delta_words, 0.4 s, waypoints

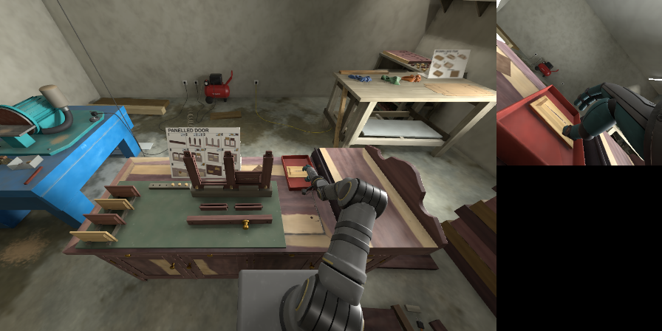R 315 712 639, -2 83 55, -6 -56 83, 40, tips 13 12 105, 20 65 105, 5 65 105. Base. Head 0 45. Camera 806, 0 71 71, 100 0 0

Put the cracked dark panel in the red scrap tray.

R left 73 up 56 near 112 tipnear 28 cw 10 tipright 2t500500500i500500500m499499500 B500500500
